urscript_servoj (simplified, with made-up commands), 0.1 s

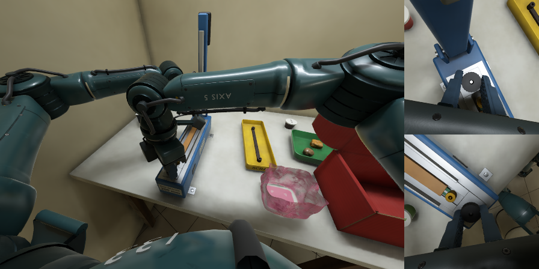R joints 109 -13 -93 89 -71 83 -41, 298 158 97, -1 1 -100, -63 -78 0, 27. L joints 99 44 -95 95 91 -63 13, 565 151 97, 36 -29 -88, -63 -78 0, 29. Torso joints 244. Base. Head 14 40. Camera 111 21 401, 74 19 -64, 25 -97 0
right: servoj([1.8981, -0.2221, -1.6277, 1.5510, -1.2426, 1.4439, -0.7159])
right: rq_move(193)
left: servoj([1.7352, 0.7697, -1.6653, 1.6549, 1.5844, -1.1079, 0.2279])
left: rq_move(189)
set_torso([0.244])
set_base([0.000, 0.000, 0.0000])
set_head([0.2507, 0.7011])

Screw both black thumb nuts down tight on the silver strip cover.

right: servoj([1.9308, -0.2284, -1.6551, 1.5430, -1.2108, 1.4126, -0.3381])
right: rq_move(204)
left: servoj([1.6642, 0.7586, -1.5789, 1.5156, 1.7906, -1.1703, -0.3376])
left: rq_move(203)
set_base([0.000, 0.000, -0.0001])
set_head([0.2512, 0.6981])
